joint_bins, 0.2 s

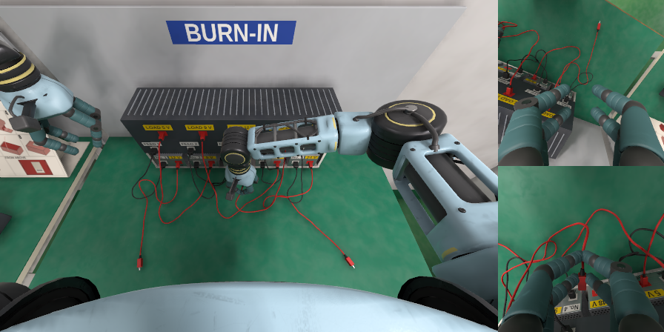R joints 83 11 -106 94 78 -76 13, 404 22 135, 5 -4 -100, 28 96 -2, 0, tips 19 -2 130, 19 6 131, -19 13 131, -19 -9 130. L joints 110 80 -90 116 102 -107 -28, 389 350 383, 0 0 -100, -42 91 0, 28, tips 18 22 131, 19 -22 131, -19 -22 131, -19 22 131. Torso joints 798. Base. Head 0 57. Camera 124 2 685, 55 0 -84, 0 -100 0

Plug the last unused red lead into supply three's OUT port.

117 115 125 84 131 141 68 0 128 128 128 128 128 128 128 128 128 128 128 128 128 128 128 128 128 128 128 65 128 128 128 128 128 128 128 128 128 128 128 128 127 128 128 128 128 128
